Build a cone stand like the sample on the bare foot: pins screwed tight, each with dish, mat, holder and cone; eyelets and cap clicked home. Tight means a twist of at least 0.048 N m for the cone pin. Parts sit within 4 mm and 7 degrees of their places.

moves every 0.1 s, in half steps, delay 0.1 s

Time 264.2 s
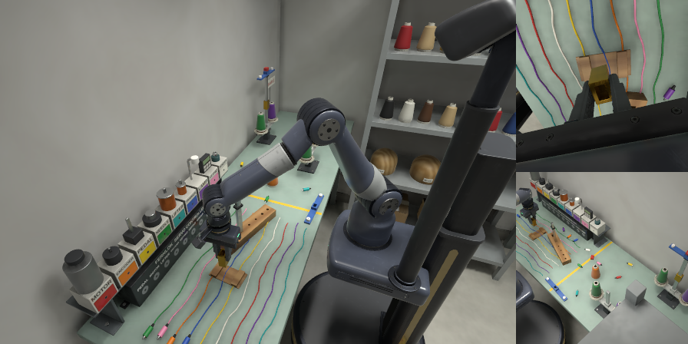C534 R471676396500600499405500531024e537571412

R566456581
R566460583
R563462584
R562462586500502500500
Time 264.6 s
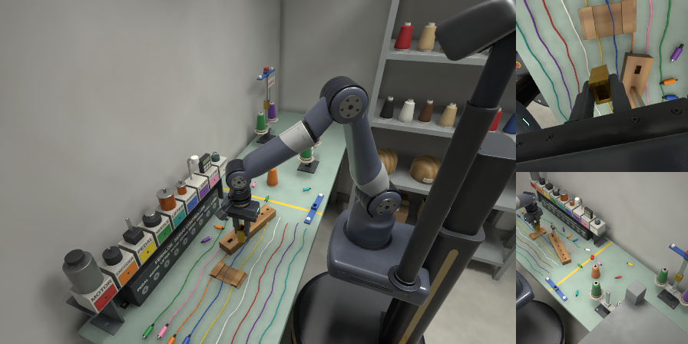C534 R487667415500600499405500531024e555559423

R564462587
R562464586
R560464587503502499500
R559466589
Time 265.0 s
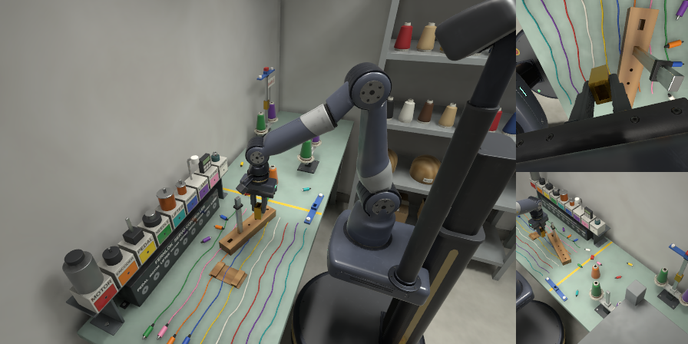C534 R500659434499600499405500533024e570554428

R561468590
R560468591
R556468590501502498500
R555470592
